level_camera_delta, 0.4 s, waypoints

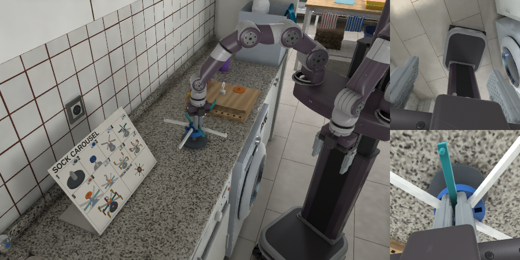R 16 848 1181, 0 100 -1, -93 0 -36, 8. L 443 691 770, 0 100 0, -60 0 80, 94. Base. Camera 971, 0 59 80, 100 0 0

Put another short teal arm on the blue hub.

R500509498501499500492 L500500500 B500500500
